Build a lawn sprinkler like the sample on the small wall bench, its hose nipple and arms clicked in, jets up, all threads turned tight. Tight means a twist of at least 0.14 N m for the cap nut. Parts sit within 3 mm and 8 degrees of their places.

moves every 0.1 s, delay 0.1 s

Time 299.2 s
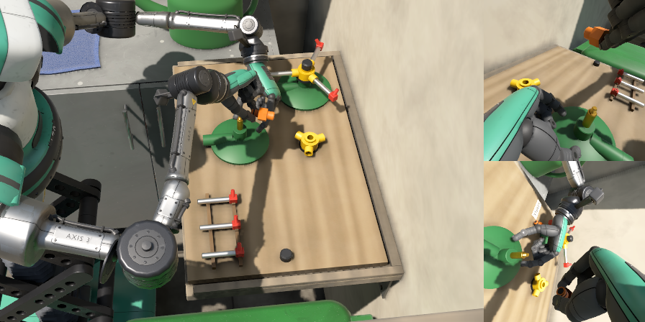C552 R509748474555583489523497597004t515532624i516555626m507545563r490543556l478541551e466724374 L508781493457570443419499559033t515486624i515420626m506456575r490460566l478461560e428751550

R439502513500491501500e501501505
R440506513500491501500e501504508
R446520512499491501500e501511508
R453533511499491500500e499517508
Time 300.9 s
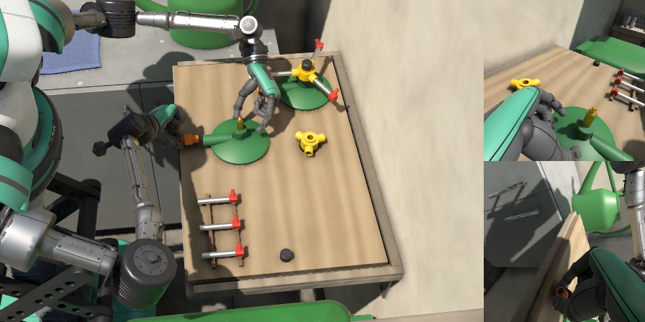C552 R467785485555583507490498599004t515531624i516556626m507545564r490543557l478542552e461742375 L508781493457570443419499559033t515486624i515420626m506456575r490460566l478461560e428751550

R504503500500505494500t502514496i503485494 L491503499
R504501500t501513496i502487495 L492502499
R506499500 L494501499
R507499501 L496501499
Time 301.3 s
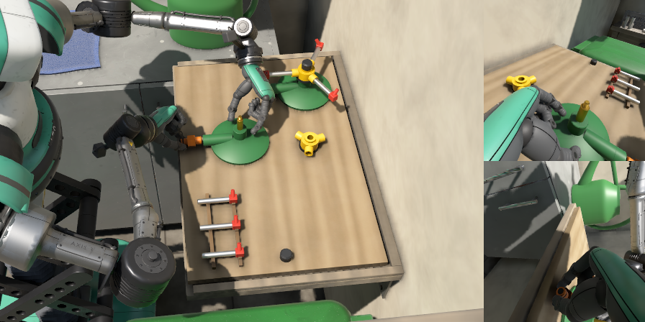C552 R469786484562578503496499600004t515531624i517555626m507545563r490543556l479541551e461744376 L505782492457569442419500559033t515486624i515420626m506456575r490460566l478461560e425752552

R507500501e502496500 L497501500
R506500501e502496500
R504500500e501498499 L499500500
Re500499499
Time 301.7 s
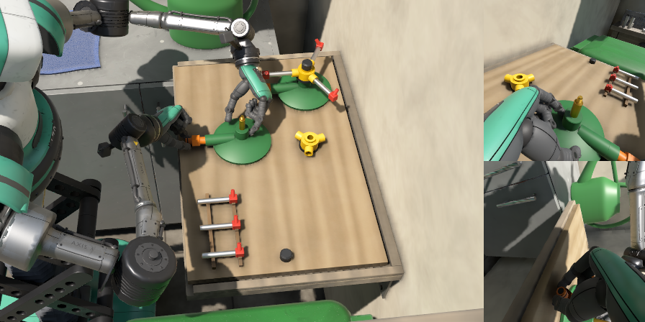C552 R472786485562578503496499600004t515531624i516555626m507545563r490543556l479541551e461743376 L503782492457569442419500559033t515486624i515419626m506456575r490460566l478461560e424752553

hold
Li500502500
R501500500500500499500
R505500499500498498500 L500501500
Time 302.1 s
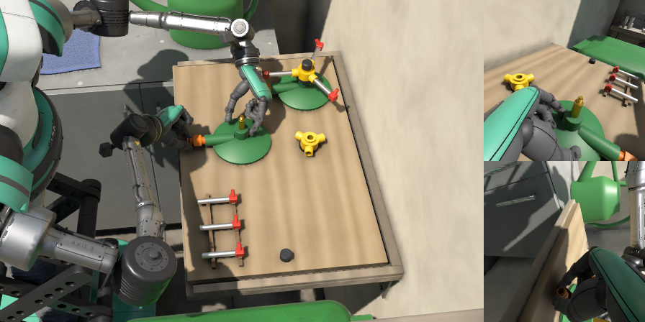C552 R472786485562578503496499600004t515531624i516555626m507545563r490543556l479541551e461743376 L503782492457569442419500559033t515486624i515420626m506456575r490460566l478461560e424752553

R508500499500496497500 L500501500501499499500
R510500500 L498501500
R511499501500499499500t502514496i503486495 L496501500500500500500
R513499501t501517495i503483493 L495502499
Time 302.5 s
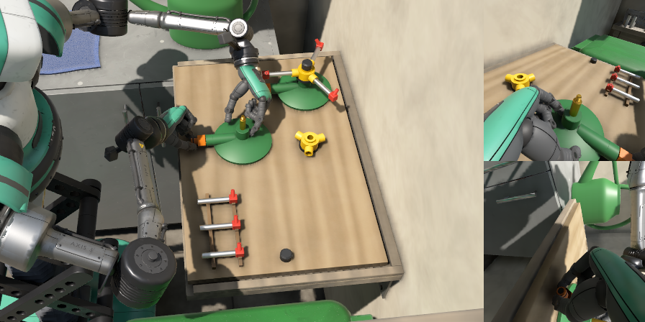C552 R475786485564577506492499600004t516531624i516555626m507545563r490543556l479541551e462742375 L503783492459570442419500558034t515486624i514417625m506456575r490460566l478461560e423752553

R515499500t500520493i503480491 L494503498i501507499
R516499500t499523492i503478490 L493504498i502511500e495497505
R516498500t500525490i504476488 L492504498i503516500e496497505
Rt499526489i503474486 Li504520500e497500502
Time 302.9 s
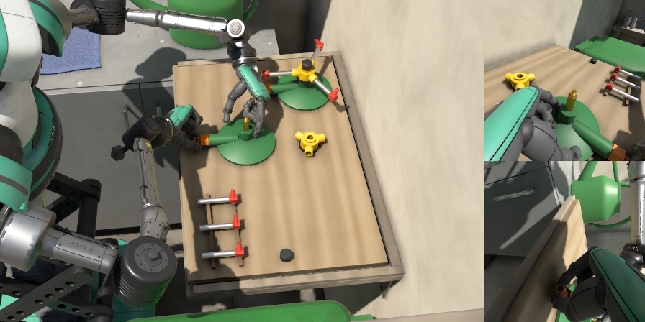C552 R478787486563577506491499600001t519533624i519554625m507545563r490543556l479541551e462741375 L502783492460570441418501557040t515486624i512407624m506456575r490460566l478461560e422751554

Ri504473486 L493504498i505526500
Li505530500
Li505534500
Li506536499
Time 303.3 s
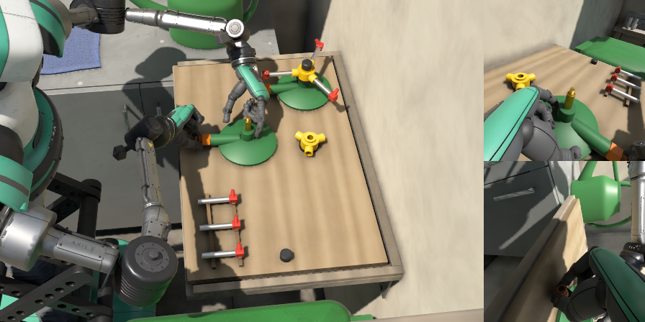C552 R479787486563577507491499600001t519534623i517553625m507545563r490543556l479541551e462741375 L502783492460570441418501557041t515486624i512404623m506456575r490460566l478461560e421751555

Li506539498
R512498498 L492504498i506540497
R514497498 L491504497i506542495
R515497498 L490505497
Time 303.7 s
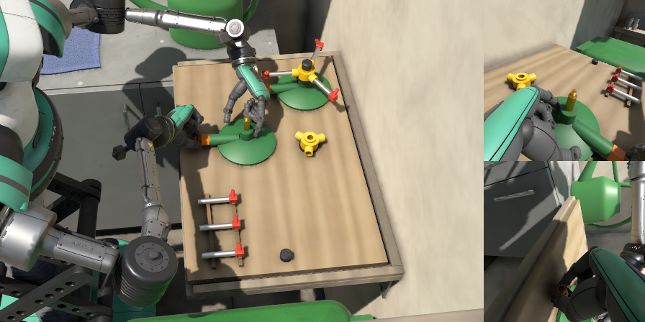C552 R478787486563577507491499600001t519534623i517553625m507545563r490543556l479541551e462741375 L503783492461570440417502556039t515486624i513408624m506456575r490460566l478461560e421751555

R516497498 L489505497
R516497498 Li505542494
hold
Li506543493
hold
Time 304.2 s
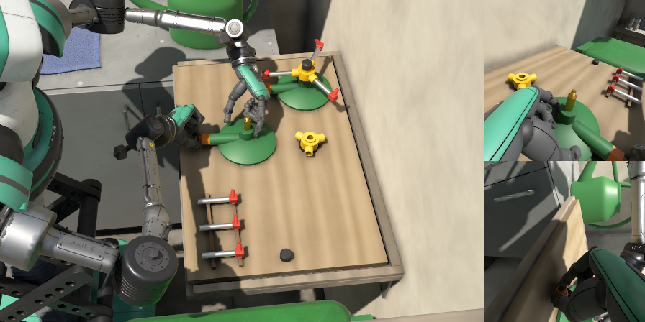C552 R479787486562578507490499600001t519533623i517553625m507545563r490543556l479541551e462741375 L503783492461570440417502556039t515486624i513408624m506456575r490460566l478461560e421751555

L488505497
hold
R509497497 L492504498
R502497496 L497503498
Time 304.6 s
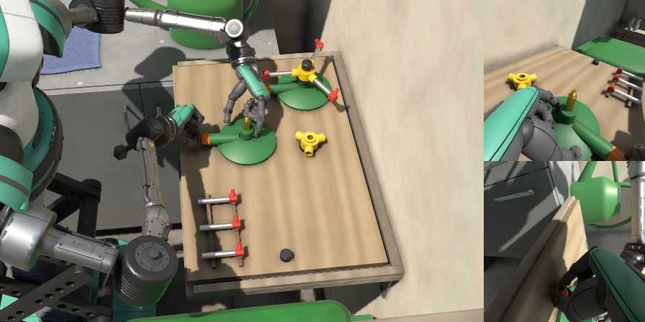C552 R479787486562578507490499600001t519533623i517553625m507545563r490543556l479541551e462741375 L503783492462570440417502555039t515486624i514408625m506456575r490460566l478461560e421751555

R497498495 L502502498
R494499495 L505501499
R496499497 L507500500i502524493
R499499499 L509497500i501513496
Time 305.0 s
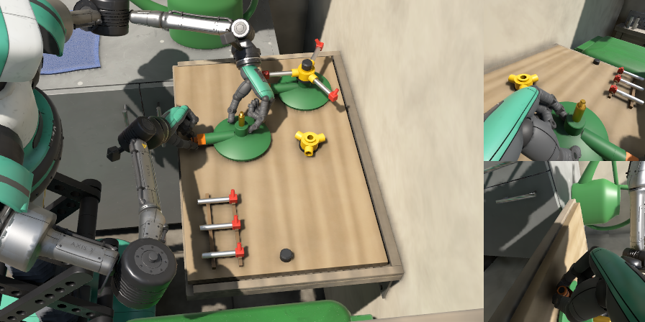C552 R475787485564577507491499600001t516533623i517553625m507545563r490543556l479541551e461742375 L505783493459570441418500557025t515486624i518435623m506456575r490460566l478461560e424751553

R500499500t504526490 L507497500i500503500
Li500496502
Li498485504
Li497479504
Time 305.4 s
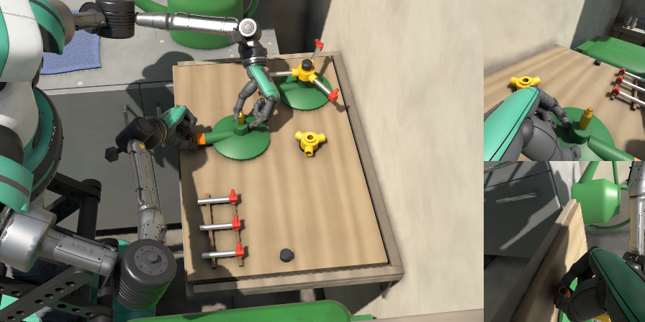C552 R475787485564576506492499600000t515534623i517553625m507545563r490543556l479541551e461743375 L508782493458570442419500559020t515486624i519445621m506456575r490460566l478461560e427751550

Li497481503
hold
Rt505525490
Rt505522492i505478489 L500499501
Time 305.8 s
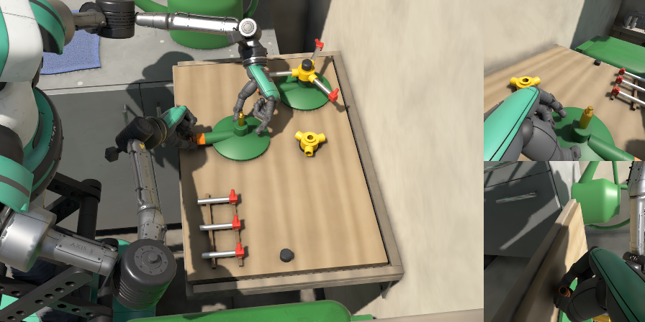C552 R475787485564576506492499600000t515534623i517553625m507545563r490543556l479541551e461743375 L508782493458570442419500559032t515486624i516422625m506456575r490460566l478461560e427751550

Rt502509497i502490496 L500495503
Rt499500500i500501500 L500489506
Rt500499500 L499482510501498500500
R499498500t500499500i500502500 L497478513501496499500
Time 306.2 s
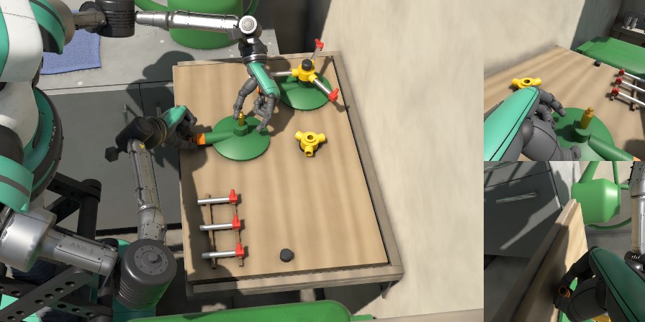C552 R475787485564576506492499600002t515533624i517553625m507545563r490543556l479541551e461743375 L508780494458570442419500559032t515486624i515421625m506456575r490460566l478461560e427750551

Rt500498500i499502500 L493477519502493499500
R499498500t500496500i499505500m500500501 L488478524503490499500
R494490499t500490500i498515499m500501503r500500503l501498502e502493500 L483479527503488499500
R488478498t500485500i499522499m500499507r500499504l500498505e504489501 L480480527504487499500
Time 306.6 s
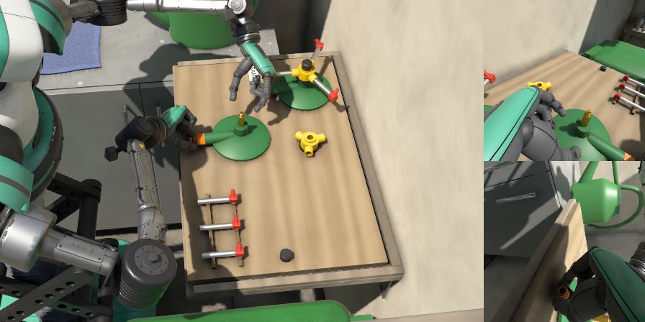C552 R475786485564576506492499600007t515529624i516557625m507545563r490543556l479541551e461742375 L506771502465572440413499550032t515486624i515421625m506456575r490460566l478461560e420746558

R491464498500498500500t500483500i499522499m500497506r500498507e506481499 L480481528504487498500
R500452498500496501500t500483500i500517500m500499506e508472496 L479483528504487499500
R519452499500495501500t500487501i500512501m499500505r500500503l500501503 L480484527504488499500
R537461498499494502500t500493500r500500502 L480485526504488500500
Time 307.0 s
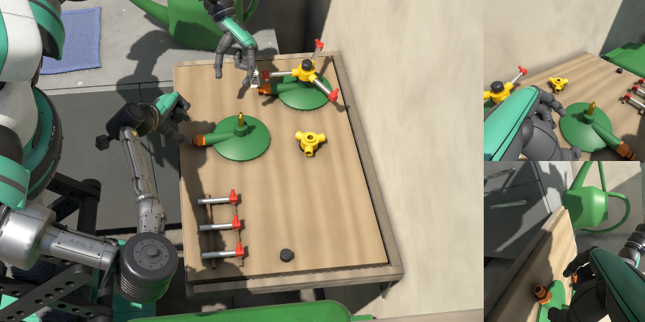C552 R472772484564576508489499599037t515511624i515582624m507543570r490541563l478539555e464734374 L498763514479577439405499531032t515486624i515421625m506456575r490460566l478461560e403733569

R552475497499494502500t500499500m500500502r500500502l500500502 L482486524504489500500
R559488497500494501500 L483488522503490500500
R562497497500494501500r500499501l500500501 L485492520503491500500
R562499497500494501500r500499501l501500501 L488496518502493500500
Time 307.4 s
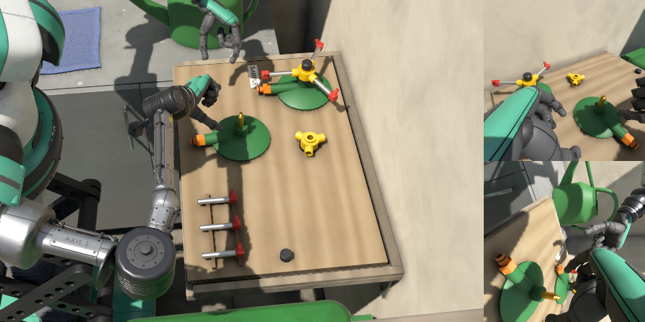C552 R492760484562578513480500598047t515505624i515589625m506544574r490541565l478540558e465724370 L490757525490580441401498515032t515486624i515421625m506456575r490460566l478461560e389709572

R561500498500493501500 L492502512501496500500
R561500498500493501500 L496508506
R561503498500494500500l500499501 L499508502
R559508497500494500500
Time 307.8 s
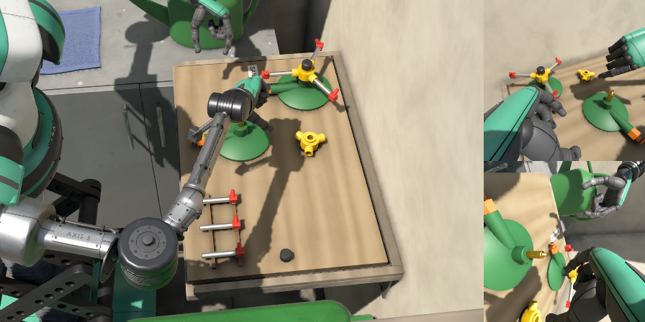C552 R515760483559579518472499596046t515505624i515589625m506544574r490540566l479540559e466723375 L486758530494581442400498508032t515486624i515421625m506456575r490460566l478461560e384700571

R546520498500494500500
R529531499500495500500
R516533500499497500500
R509527501
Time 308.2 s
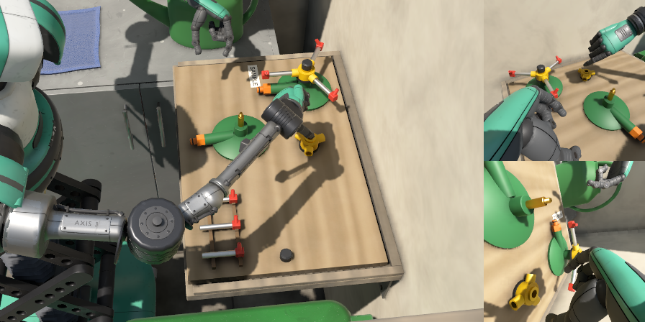C552 R538766483556580523464499593046t515505624i515589625m506544574r490540566l479539560e467730389 L486759530494581442400498508032t515486624i515421625m506456575r490460566l478461560e384700571

R505516501
hold
hold
R499500500
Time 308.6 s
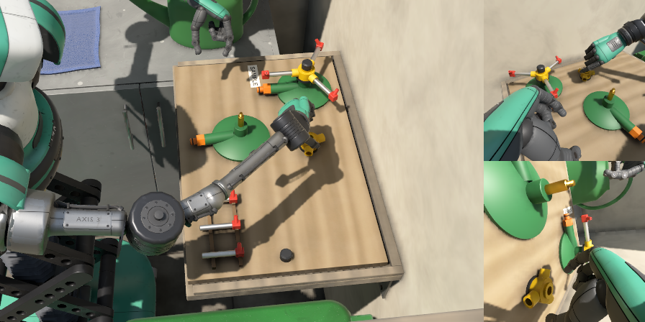C552 R541776483556580523462499593046t515505624i515589625m506544574r490540566l479539560e466733394 L486759530494581442400498508032t515486624i515421625m506456575r490460566l478461560e384700571

Rt500502500i500499500
R501505501500499499500t500505500i500496500
R503512502e498502506
R504516502t500505500i500495500
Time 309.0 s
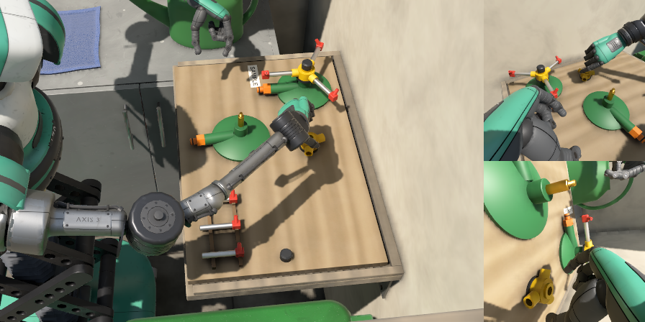C552 R542776484556579524462500592044t515507624i515588625m506544574r490540566l479539560e466733394 L486759530494581442400498508032t515486624i515421625m506456575r490460566l478461560e384700571

R504517502t500504500i500495500
R504515502t500504500i500495500
R503510502t500503500i500495500
R501505501t500503500i500495500
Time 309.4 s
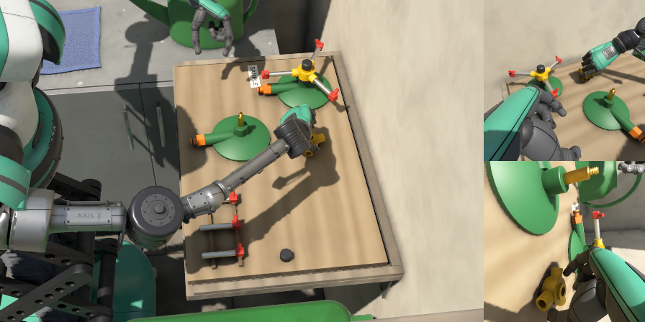C552 R543784485556579524461500592035t515513624i515581625m506544574r490540566l479539560e464735399 L486759530494581442400498508032t515486624i515421625m506456575r490460566l478461560e384700571

R500501500t500503500i500495500
Rt500504500i500495500
Rt500504500i500495500
Rt500504500i500494500
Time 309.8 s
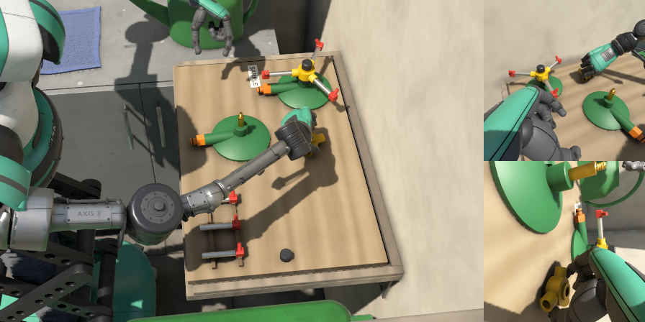C552 R544785485556579524461500592029t515516624i515575626m506544574r490540566l479539560e464736400 L486759530494581442400498508032t515486624i515421625m506456575r490460566l478461560e384700571

Rt500504500i500494500
Rt500501500i500499500
Rt501509499i501491498m500500499r500500499l500500499
Rt502520496i503481495m500500497r500500497l501500497
Rt502529492i504472490
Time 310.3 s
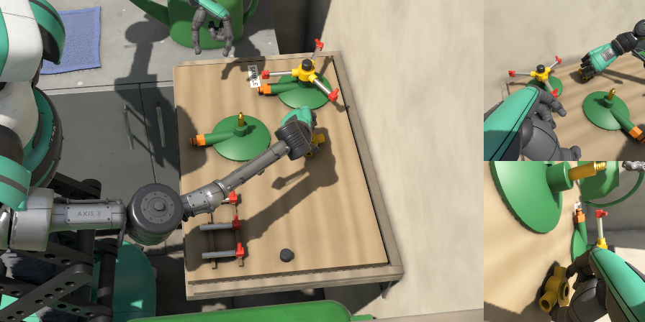C552 R544785485556579524461500592025t515518624i515572626m507544574r490540566l479539560e464736400 L486759530494581442400498508032t515486624i515421625m506456575r490460566l478461560e384700571

Rt502522495i503478494m500500497r500500497l501501497
Rt501513498i502487497m500500497r500500497l501501497
Rt501512498i502488498m500500497r500500497
Rm500500497r500500497l500500498 Lt500502501i500497501m500500502
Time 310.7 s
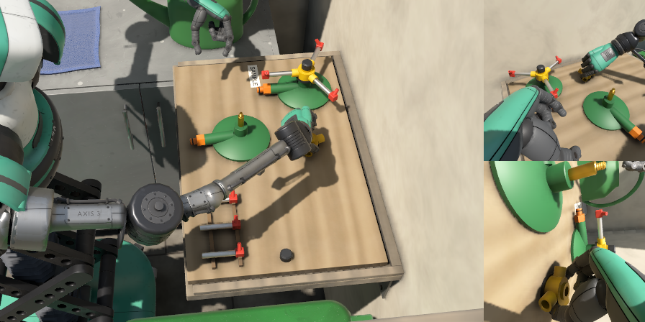C552 R544785485556579524461500592022t515520624i515570625m507544570r490540562l479540556e464736400 L486759530494581442400498508032t515486624i515421625m506456575r490460566l478461560e384700571

Ri501488497m500500497r500500497l500500498 Lt500509501i502489501m499497517
Lt500518501i505483501m499478541
Rm500500497r499501498l500501498 Lt500521498i506479498m500456544
Lt500516497i506484497m501447530
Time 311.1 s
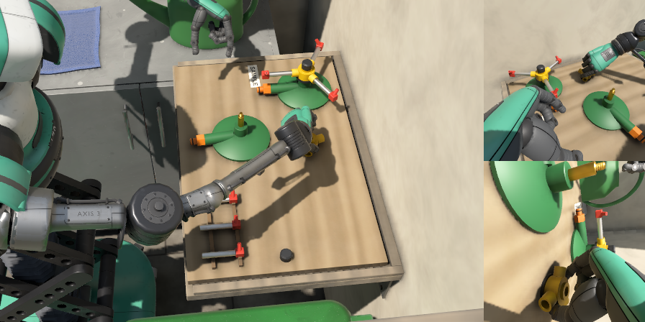C552 R544785485556579524461500592023t515519624i515571625m507544566r491540559l479540553e464736400 L486759530494581442400498508049t515496626i518410627m505453596r490460566l478461560e384700571

Lt500509498i504491498m501461509
Rm500501498r500501499l500501499 Lm501478501
hold
hold
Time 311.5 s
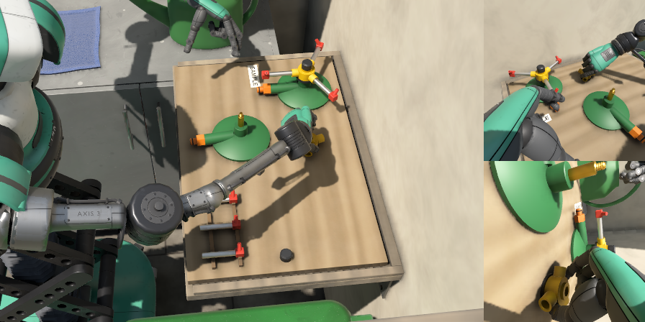C552 R544785485556579524461500592023t515520624i515571625m507544564r490541557l479541552e464736400 L486759530494581442400498508096t515512623i524393624m506398625r490460566l478461560e384700571

R499487500501501499500r500501499 Lt500498500i500502500m500503500
R496475501500503499500 Lt500493501i500507501m500509500
R491473501500511500500 Lt500488501i500512501m500513500
R484478502500520501500t501514497i501486497r500501500e506478472 Lt500485501i500514501m500513500
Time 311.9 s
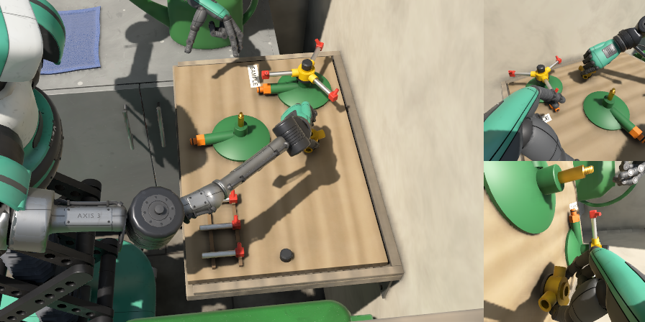C552 R543780485558579523463500593023t515519624i515571625m507545562r490542556l478542551e465734397 L486759530494581442400498508096t515509623i524397625m506399625r490460566l478461560e384700571

R480482504500523500500t501517496i502484496e505475477 Lt500487500i500513500m500512500
R477485505500523500500t502520496i503481495e504478487 Lt500487500i500512500m500512500
R476487505501524501500t502524494i504477493 Lt500492500i500504500m500505500
R475485505501527501500t502526493i503474492 Lt500495500i500505500m500504500
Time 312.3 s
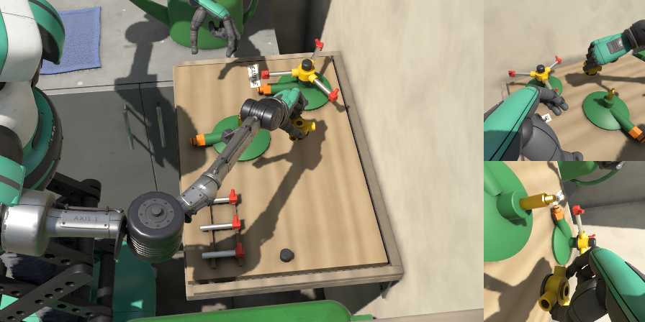C552 R535772486562579504493501600023t515520624i515571625m507545562r490543556l478542551e467725388 L486759530494581442400498508062t515492624i524415625m506415625r490460566l478461560e384700571

R472484506500530500500t502527492i503473491 Lt500494500l501500499
R470484507500532500500 Lt499500500i500501500m500501500l501500500
R469483507501533500500 Lt500496500i500502500m500503500
R469484506500532500500 Lt500502500i500501500m500501500
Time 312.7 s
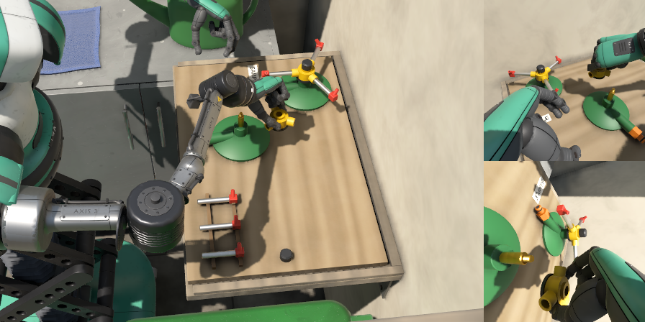C552 R525767487558579482529500596022t515520624i515570625m507545562r490543556l478542551e468721392 L486759530494581442400498508052t515486624i524419625m506419625r490460566l479461560e384700571

R470485506499532500500 Lt500501500
R472487506499530500500e492491541
R474490505500526500500e491492537
R480496503500519501500
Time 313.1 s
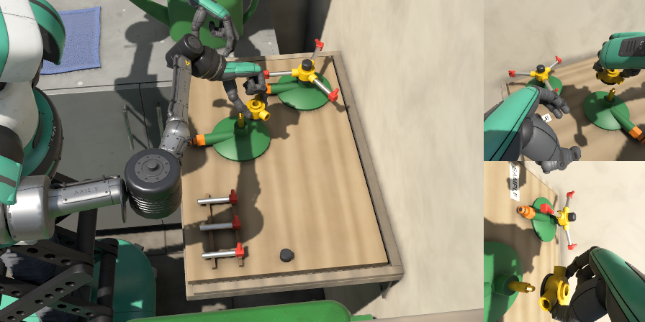C552 R510760488542579456573499569022t515521624i516570625m507545562r490543556l478542551e466718407 L486759530494581442400498508052t515486624i524420625m506420625r490460566l479461560e384700571

R486501502499513501500
R492503501499507500500t502521495i502478494r499501499
Rt501512498i501487497
Rt501511498i501488497
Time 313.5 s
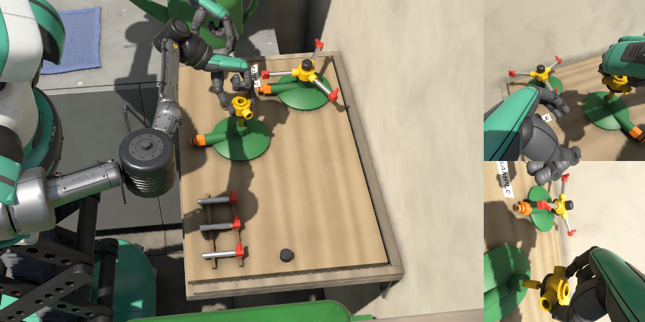C552 R503759489532579448585499552022t515520624i515571625m507545562r490543556l478542551e463718416 L486759530494581442400498508052t515487624i524420625m506420625r490460566l479461560e384700571

hold
hold
R500502500501500502500
R501505501502499504500
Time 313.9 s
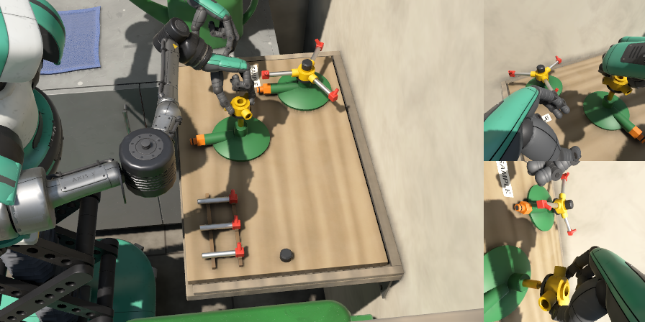C552 R503759489532579448585500552023t515520624i515571625m507545562r489543556l478542551e463718416 L486759530494581442400498508052t515487624i524420625m506420625r490460566l479461560e384700571

R502507501
R501508500
R500509500
R499510500
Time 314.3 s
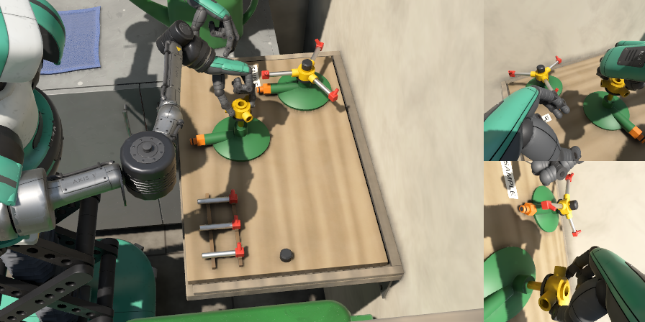C552 R504762490530581450585502553023t515520624i515571625m507545562r489543556l478542551e463720415 L486759530494581442400498508052t515487624i524420625m506420625r490460566l479461560e384700571

R499513500
R500515500
R500514499
R500512499
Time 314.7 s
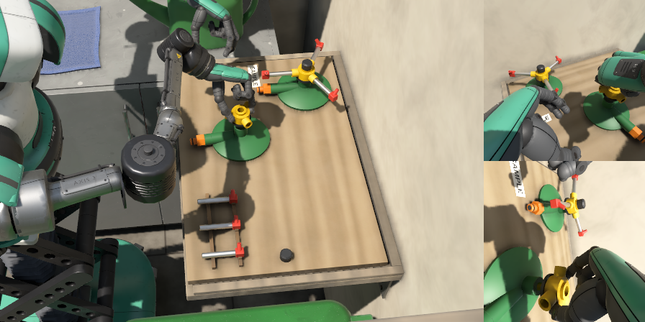C552 R503768490530581450585502553023t515520624i515571625m507545562r489543556l478542551e463722416 L486759530494581442400498508052t515487624i524420625m506420625r490460566l479461560e384700571

R499509500
R499506500
hold
hold
